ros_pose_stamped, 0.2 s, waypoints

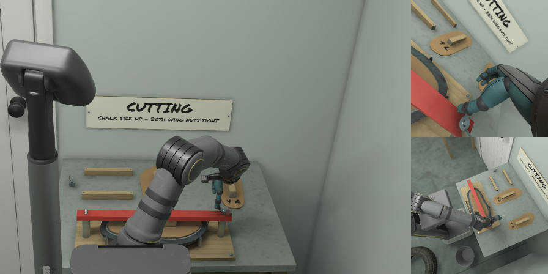R 456 -261 112, 0 1 -100, 100 1 0, 63, tips 22 -4 104, 18 71 105, 3 72 105. Base. Camera -971 22 1095, 87 -14 -48, -11 -99 9
pose: {position: {x: 0.4556, y: -0.2608, z: 0.1115}, orientation: {x: -0.704, y: -0.710, z: -0.001, w: 0.004}}
gripper: {position: 0.0629}
thumb: {thumb_x: 0.0218, thumb_y: -0.0037, thumb_z: 0.1037}
index: {index_x: 0.0182, index_y: 0.0715, index_z: 0.1050}
middle: {middle_x: 0.0033, middle_y: 0.0721, middle_z: 0.1051}
base: {forward: 0.0000, left: 0.0000, turn_left: 0.000}

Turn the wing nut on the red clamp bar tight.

pose: {position: {x: 0.4618, y: -0.2660, z: 0.1131}, orientation: {x: -0.703, y: -0.711, z: 0.000, w: 0.000}}
gripper: {position: 0.0477}
thumb: {thumb_x: 0.0118, thumb_y: 0.0173, thumb_z: 0.1037}
index: {index_x: 0.0181, index_y: 0.0712, index_z: 0.1050}
middle: {middle_x: 0.0034, middle_y: 0.0718, middle_z: 0.1051}
